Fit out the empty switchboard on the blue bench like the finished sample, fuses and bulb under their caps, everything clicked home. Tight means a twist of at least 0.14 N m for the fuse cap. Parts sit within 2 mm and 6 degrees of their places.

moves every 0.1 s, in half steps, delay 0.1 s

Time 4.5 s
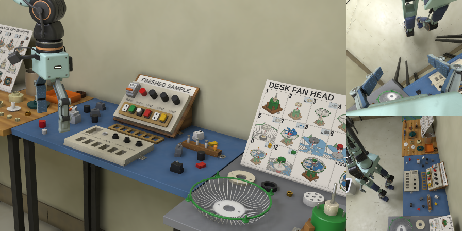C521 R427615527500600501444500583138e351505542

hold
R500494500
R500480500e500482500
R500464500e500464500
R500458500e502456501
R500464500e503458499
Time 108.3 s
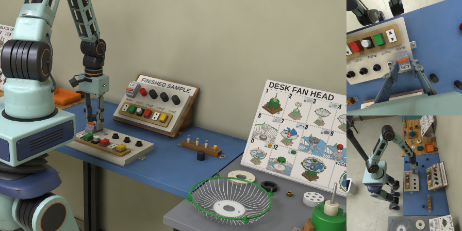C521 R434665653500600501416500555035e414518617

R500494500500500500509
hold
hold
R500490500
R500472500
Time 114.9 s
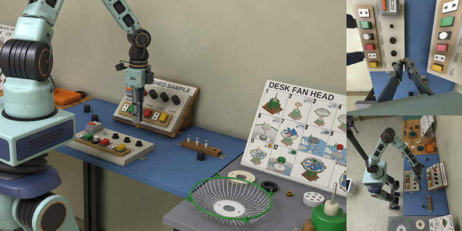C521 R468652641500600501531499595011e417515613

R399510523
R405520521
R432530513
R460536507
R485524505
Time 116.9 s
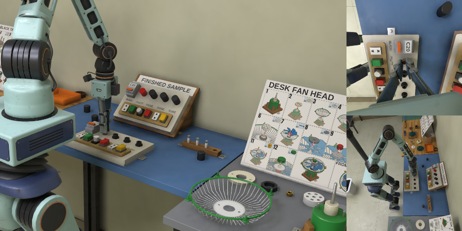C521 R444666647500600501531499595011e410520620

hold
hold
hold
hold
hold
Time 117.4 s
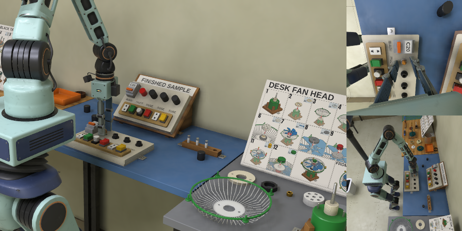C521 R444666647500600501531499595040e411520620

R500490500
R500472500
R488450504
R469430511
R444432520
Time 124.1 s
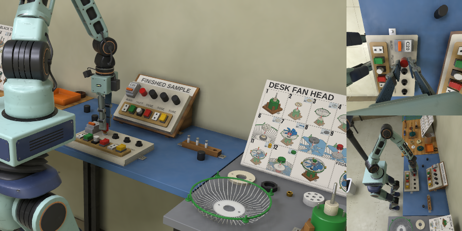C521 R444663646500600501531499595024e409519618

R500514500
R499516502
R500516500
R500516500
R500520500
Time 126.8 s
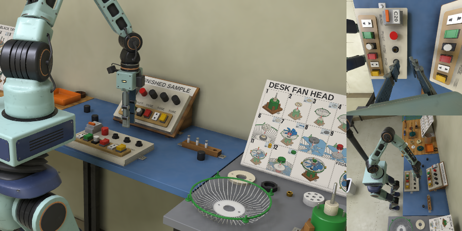C521 R472655641499600501531499595034e424519615

R599498481e552524506
R599496481e552528506
R598498484
R599498487
R599498496
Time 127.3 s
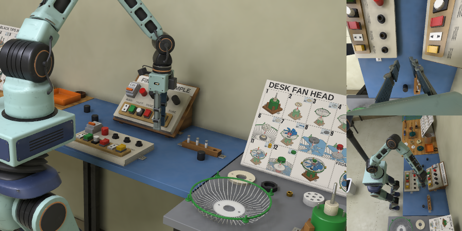C521 R499655637499600501531499595034e440527616

R598500510
R579508518
R551520519
R525522513
R508512506
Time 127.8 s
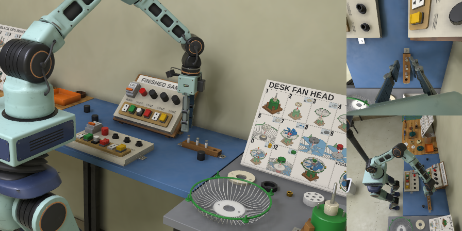C521 R519657639499600500531500595034e451538619

R502502501
hold
hold
R502514501500500500490
R504528500
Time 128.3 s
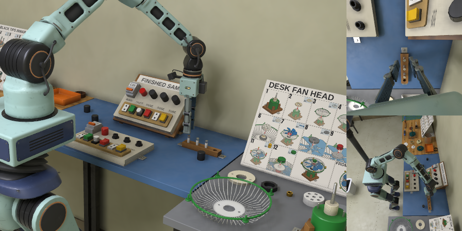C521 R520658640500600501531499595034e451538619

R504534500
R502530501
R497520501
hold
hold
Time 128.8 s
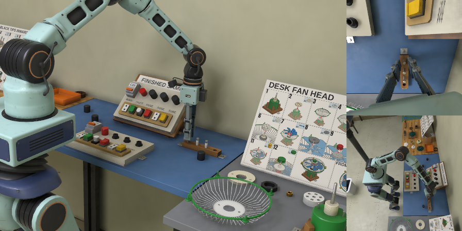C521 R520665640500600501531499595024e454542620

hold
R500500500500500500476
hold
hold
hold
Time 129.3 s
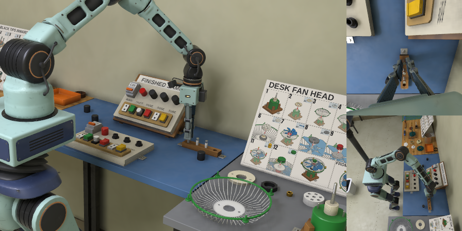C521 R520665640500600501531499595009e454542620

hold
hold
R500490500
R500472500
R489454500
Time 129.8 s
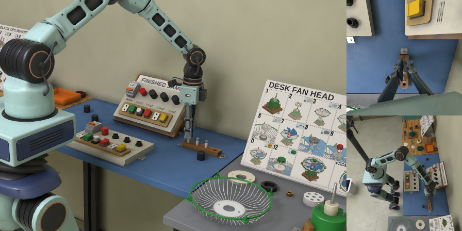C521 R520662640500600501531499595009e453540619

R468440500
R439442501
R416458500
R403478499
R398492501
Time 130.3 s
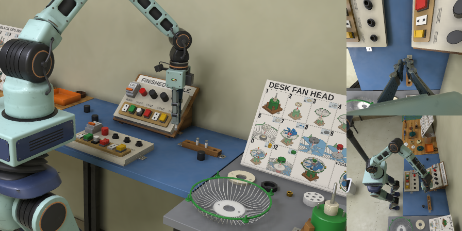C521 R503650640501600501531498595009e438525616

R396498500e434464496
R396500500
R396500500
R396502500
R396506500
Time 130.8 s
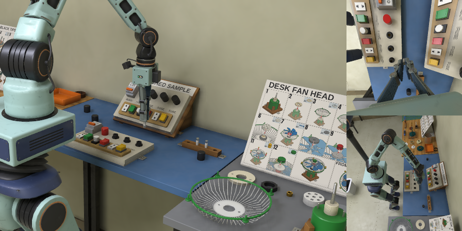C521 R474650640500600501531499595008e421516613

R398510501
R414516499
R442526500
R470524500
R489512500
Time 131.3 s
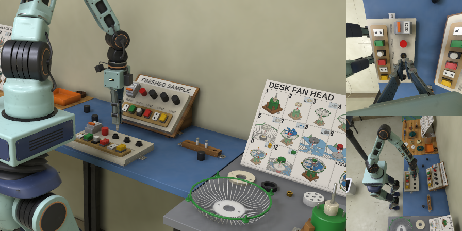C521 R455655640500600501531499595008e413514612

hold
hold
hold
R499506502
R499512502
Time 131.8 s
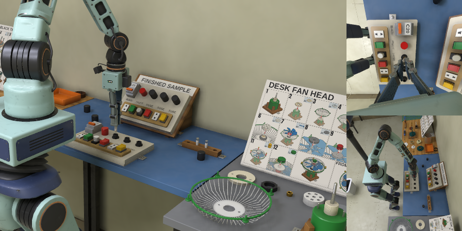C521 R455656640499600501531499595008e413514612

R500516500
R500518500
R500518500
R502518501
R500518500
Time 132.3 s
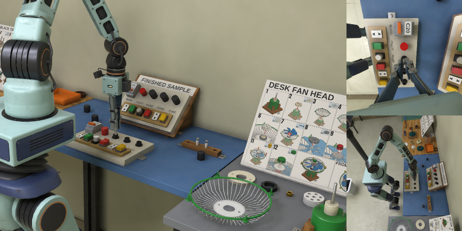C521 R455661640499600501531500595008e416517615

R500518500
R500516500
R500512500
R500506500
hold
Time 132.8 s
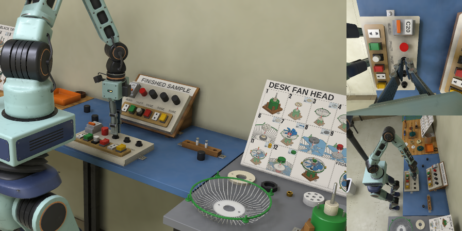C521 R455664640500600501531499595008e417519617

hold
R500504500500500500515
hold
hold
hold
hold
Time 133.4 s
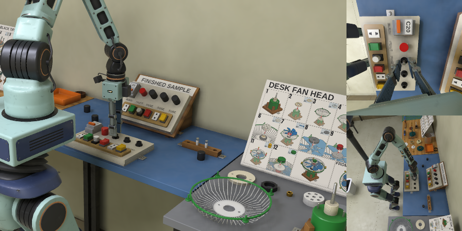C521 R455665640500600501531499595024e418519617

hold
R500490500
R500472500
R520464498
R555466497
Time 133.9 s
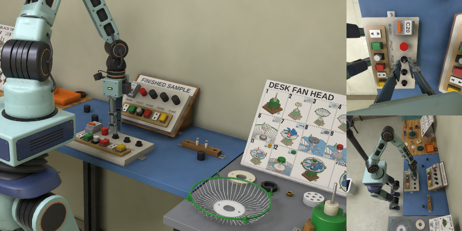C521 R456660640500600501531499595024e416516615

R587476495
R601486492
R605494492
R606496494
R609498493
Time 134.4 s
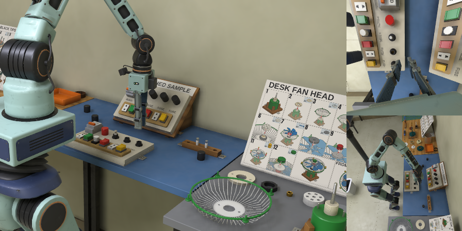C521 R482656638499600501531499595024e429520615

R610498492
R607498493e555538508
R606496494
R606498494
R605502492
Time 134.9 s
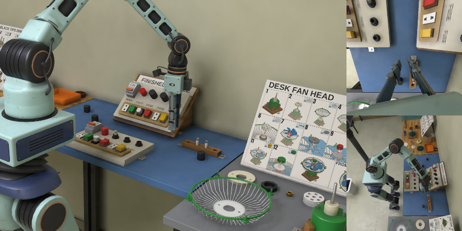C521 R512655636499600501531500595024e446531617

R590510492
R564518496
R537516500
R515508500
hold
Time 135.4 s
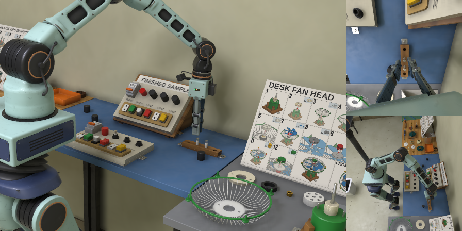C521 R527658635499600501531500595024e457540616

hold
hold
hold
R502514501
R504528502
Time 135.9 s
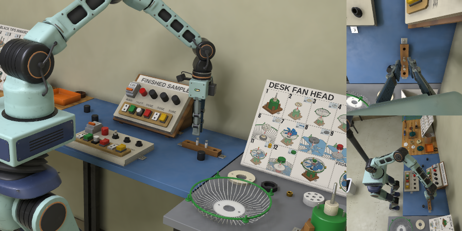C521 R527658635500600501531499595024e457541616

R502536501
R500532500
R500520500
hold
hold
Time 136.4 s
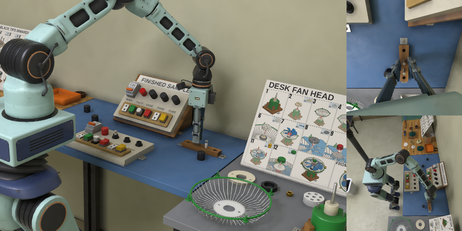C521 R528665635500600501531499595024e459545617

hold
hold
R501500498500500500476
hold
hold
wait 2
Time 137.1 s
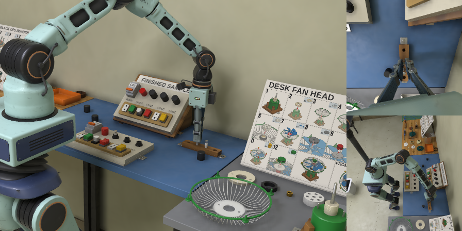C521 R528665635500600501531499595009e459544617

hold
R500496500
R499482502
R496464500500496500500
R478446500500484500500
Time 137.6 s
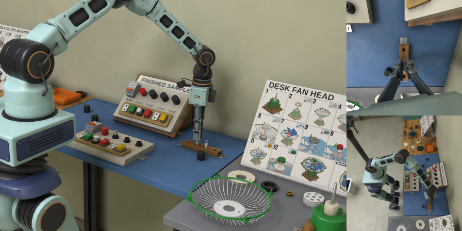C521 R528661635500600501530499595009e457542616

R457440499500468500500
R438452498500452500500
R428470496497442501500
R424484496497438501500
R421492497499436502500e462456482
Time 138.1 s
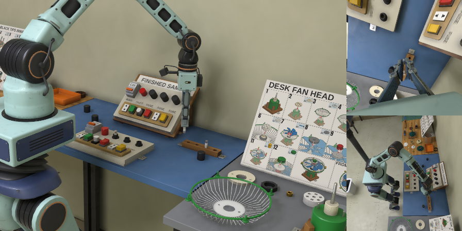C521 R511650634501600501486499599008e447526611

R419498497499438502500
R419500497499438502500
R420500499499436502500
R419500497499436502500
R419502497499438502500
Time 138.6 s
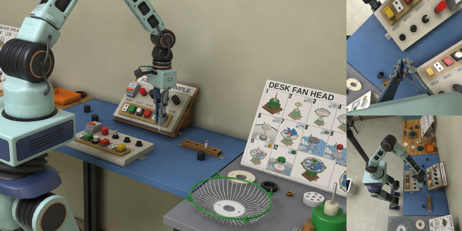C521 R489650633500600501432500574008e438516604

R421502497499438502500
R416506498500440500500
R419512497500446500500
R436522497499466502500
R460526498499486502500
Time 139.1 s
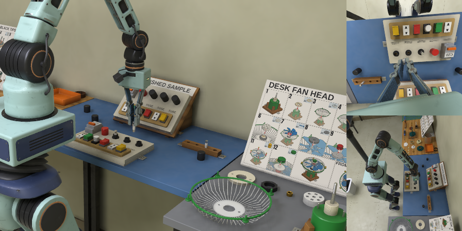C521 R469653632500600501405500533008e432511600

R478520500
hold
R500500500
hold
hold
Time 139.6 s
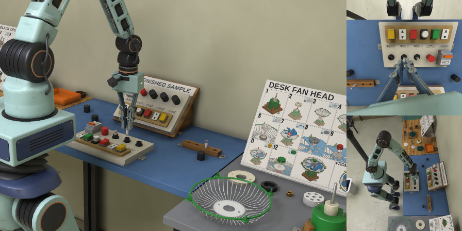C521 R466656632500600501405500531008e432511601

R500506500
R500512500
R500516500
R500516500
R502518501
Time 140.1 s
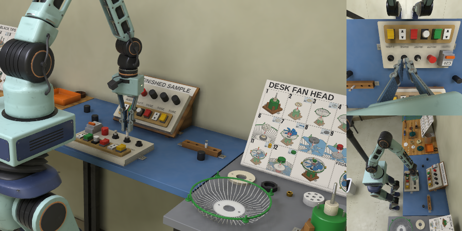C521 R466659632500600501405500531008e434513603

R502518501
R500518500
R500518500
R500516500
R500512500
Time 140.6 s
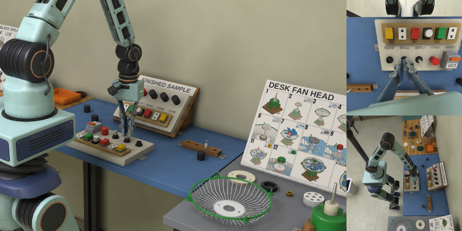C521 R466664632500600501405500531008e436516606

hold
R500504500
hold
hold
R500504500500500500515
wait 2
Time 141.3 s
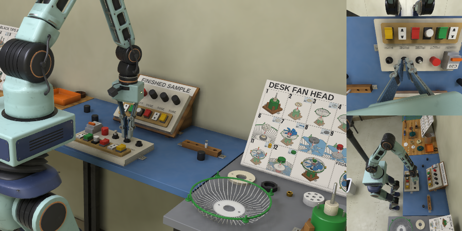C521 R466664632500600501405500531011e437516606

hold
hold
hold
R500490500
R500474500
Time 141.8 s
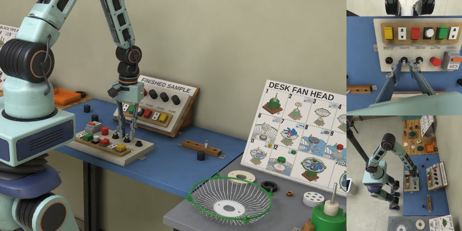C521 R466664632500600501405500531024e436516606

R518464499500498500500
R551466497500496500500
R581476497500494500500
R595486496498490499500
R599492496498488499500
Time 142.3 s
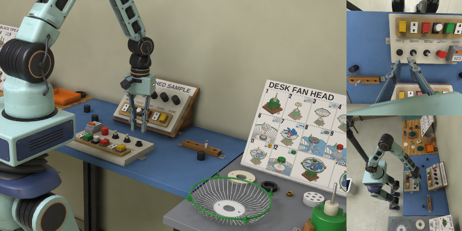C521 R481656632500600500404500526024e441515601

R601496497500488500500
R606498496500486500500e551532497
R603498497501486498500e548534500
R601498497501488498500
R602498495501488498500
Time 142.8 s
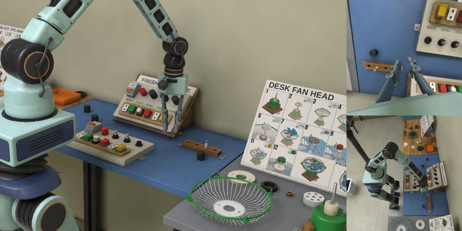C521 R509655631500600500401500514024e455524601

R604500496501488498500
R601502497501488498500
R588508498501492498500
R564516498501496498500
R535516499
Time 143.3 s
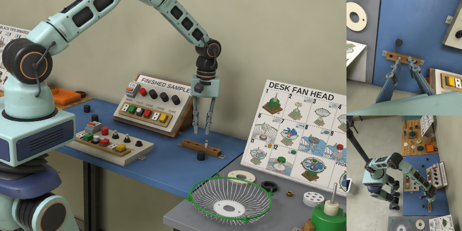C521 R533656630500600500400500505024e468537599

R513508499
R502502501
hold
hold
R503514499
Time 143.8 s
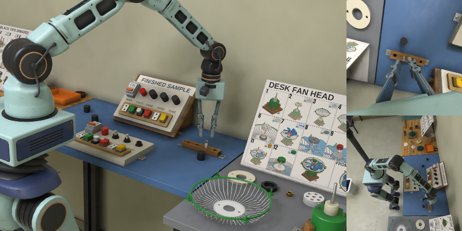C521 R535658630501600500400501505024e469538599

R503528499
R503536499
R500530500
R500518500
R500506500
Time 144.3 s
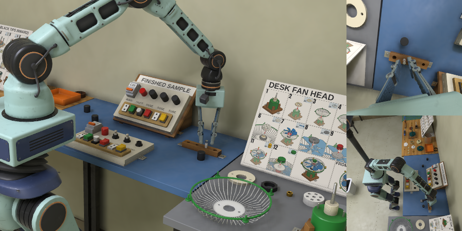C521 R536665629501600500400501505024e472543600

hold
hold
hold
R500500500500500500476
hold
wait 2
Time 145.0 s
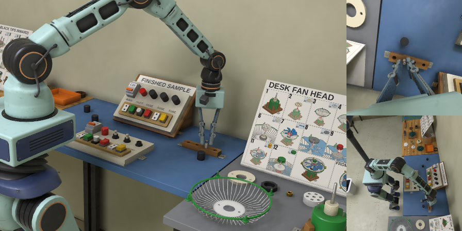C521 R536665629501600500400501506009e472543600

hold
hold
R500496500
R500480500
R494462500
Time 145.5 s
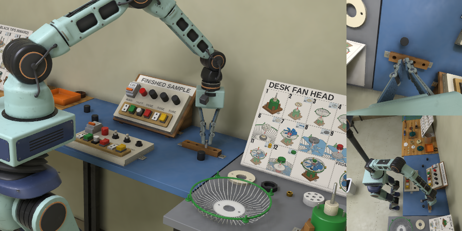C521 R536663629501600500400501506008e471542600

R473442497
R447436497
R420450495
R399472493
R393488492
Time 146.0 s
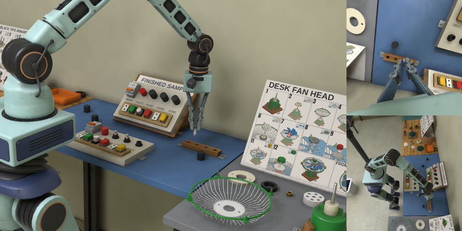C521 R519651628501600501400501506008e459525597

R388496492
R391500491
R393502492
R393506492
R396512494
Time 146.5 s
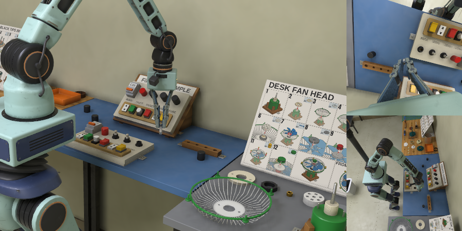C521 R489651626501600501400501506008e443513595

R422522496
R451528497
R477520499
R492508499
hold
